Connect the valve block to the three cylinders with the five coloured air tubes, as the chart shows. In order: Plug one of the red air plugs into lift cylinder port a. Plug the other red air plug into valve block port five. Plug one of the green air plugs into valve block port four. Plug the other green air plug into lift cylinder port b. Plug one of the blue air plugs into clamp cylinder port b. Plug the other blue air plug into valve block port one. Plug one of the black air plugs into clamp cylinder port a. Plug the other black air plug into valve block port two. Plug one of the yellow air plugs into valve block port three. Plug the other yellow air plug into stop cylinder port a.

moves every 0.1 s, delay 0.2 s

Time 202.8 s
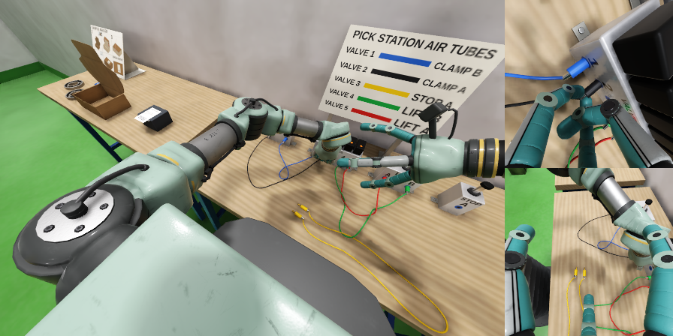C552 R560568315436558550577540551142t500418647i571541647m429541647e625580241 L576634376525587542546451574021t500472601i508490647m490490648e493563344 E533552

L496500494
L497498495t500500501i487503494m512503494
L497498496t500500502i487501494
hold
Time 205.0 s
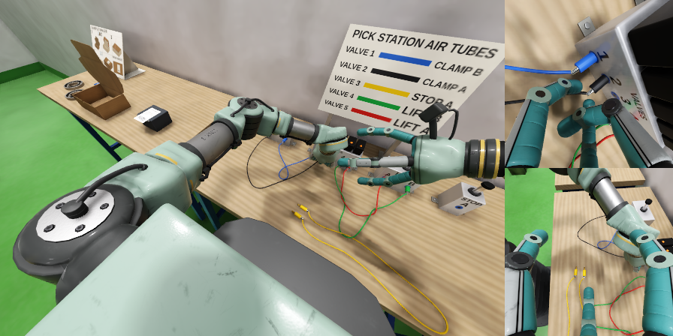C552 R560568314436558550577540551105t500442653i553530652m447530652e625580240 L574634373526587543545450574029t500472603i517492646m483491646e490564345 E533552

Rt500534493i481490499m519490499
Rt500533489i482490498m518490498
Rt500530485i483490497m517490497
Rt500528482i486491496m514491496
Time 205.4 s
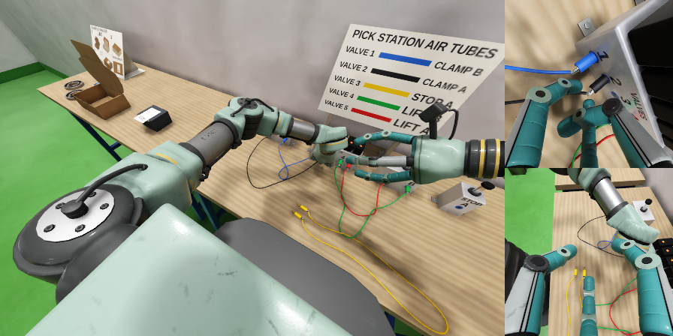C552 R560568314436558550577540551045t500482647i532519652m468519652e625580240 L574634373526587543545450574029t500472602i517491646m483491646e490564345 E533552

Rt500525479i490494496m510494496
Rt500521479
Rt500517480
Rt500512480
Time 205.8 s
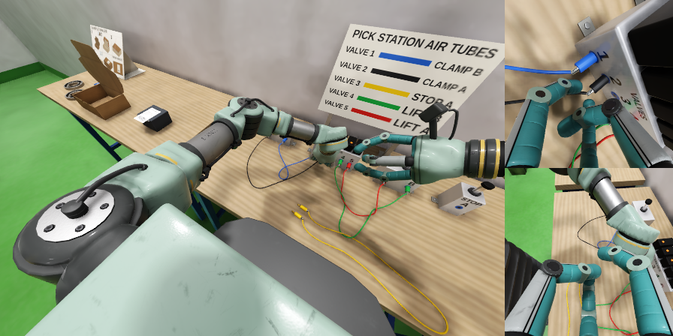C552 R560568314436558550577540551020t500513627i518510648m482510648e625580240 L574634373526587543545450574029t500472603i517491646m483491646e490564345 E533552

Rt500507488
R498498499t500503493
R497498499t500500496
hold
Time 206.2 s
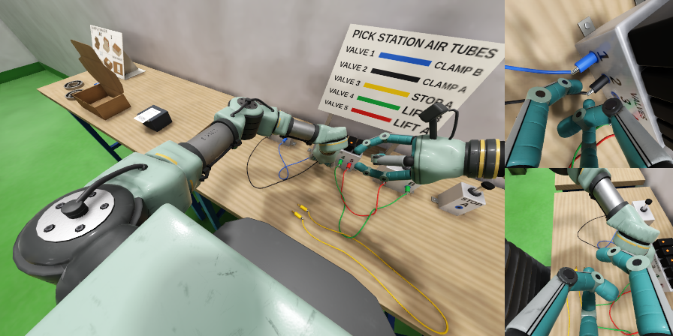C552 R560568314436558550577540551029t500528606i517510647m483510647e625580240 L574634373526587543545450574029t500472603i517491646m483491646e490564345 E533552

R497498499t500500496
Rt500500496
hold
hold
R498505500494504498500 L493493495500503499500
